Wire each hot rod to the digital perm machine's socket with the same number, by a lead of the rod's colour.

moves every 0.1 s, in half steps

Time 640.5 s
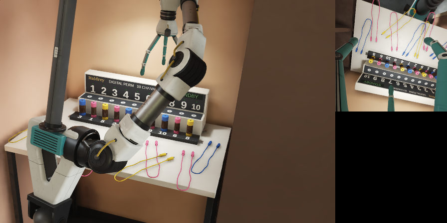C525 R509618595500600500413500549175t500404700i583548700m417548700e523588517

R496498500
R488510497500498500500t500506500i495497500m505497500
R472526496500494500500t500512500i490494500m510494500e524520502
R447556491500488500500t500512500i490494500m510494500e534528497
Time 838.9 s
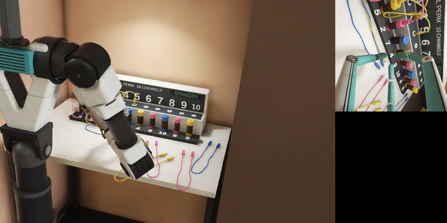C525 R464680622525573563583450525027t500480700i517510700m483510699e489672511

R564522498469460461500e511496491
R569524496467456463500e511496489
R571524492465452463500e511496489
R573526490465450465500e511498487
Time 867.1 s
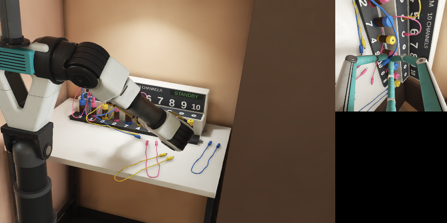C525 R487674631534566567575438523004t500484697i503502696m496503698e520648520

R587486604612542552500
R587494610608532555500e465552413
R576508601594518550500e443560439
R559522589573508540500e415574465
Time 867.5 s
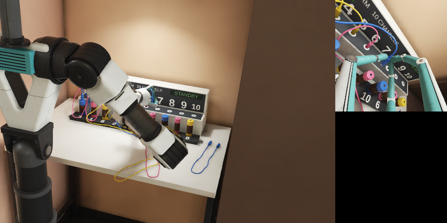C525 R502670651534529589591465477004t500484697i503502696m496503698e515656506

R542540574544502524500e401576487
R529548561e401568508
R518542546e422548517
R509532531t500518494i479487489m526485486e444530515
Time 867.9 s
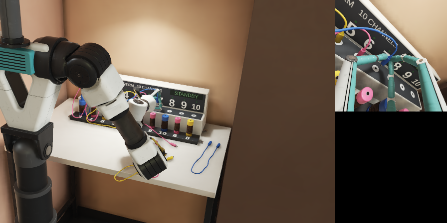C525 R506676661533519593593476472004t500484697i503502696m496503698e500668506

R505518516t500517494i481489490m524486487e469516509
Re488506505
hold
hold
hold
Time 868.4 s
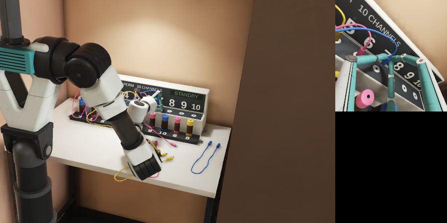C525 R507679663533519593593476472004t500483697i503502697m496503698e496670507

hold
hold
R498494498
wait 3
R496504500502500500500
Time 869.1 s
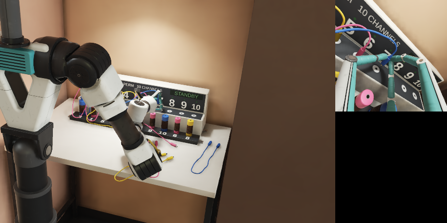C525 R507678663533519593593476472004t500483697i503502697m496503698e496669507

R496512500504500502500e472514496
R496522500e456522494
R496528500e450524494
R498530498502500500500e454520496
